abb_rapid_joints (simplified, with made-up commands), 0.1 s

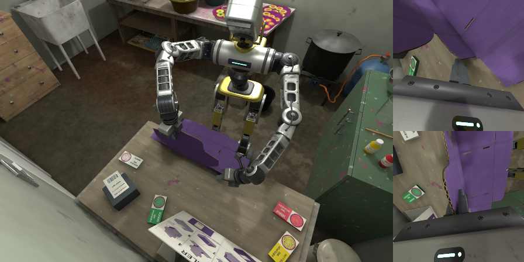R joints 116 14 -126 54 -51 86 128, 566 -150 241, -5 1 -100, -99 14 5, 2. L joints 76 18 -89 36 -51 68 -154, 601 77 60, -1 -69 -73, -35 68 -64, 0. Torso joints 434. Base. Camera 994 172 969, -54 -27 -80, -39 92 -5
T_ROB_R: MoveAbsJ [116.2,14.3,-125.6,54.1,-51.2,86.3,127.8], v10, fine, tool0;
T_ROB_R: g_MoveTo 2.5;
T_ROB_L: MoveAbsJ [75.8,17.5,-88.8,36.2,-51.1,68.3,-154.4], v10, fine, tool0;
T_ROB_L: g_MoveTo 0.0;
Set_torso [434.0];
Set_base [0.0,0.0,0.0];

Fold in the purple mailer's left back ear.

T_ROB_R: MoveAbsJ [116.3,14.3,-125.8,54.6,-51.5,85.8,128.2], v20, fine, tool0;
T_ROB_R: g_MoveTo 0.0;
T_ROB_L: MoveAbsJ [77.0,25.5,-93.4,53.5,-52.1,58.0,-148.3], v800, fine, tool0;
T_ROB_L: g_MoveTo 0.4;
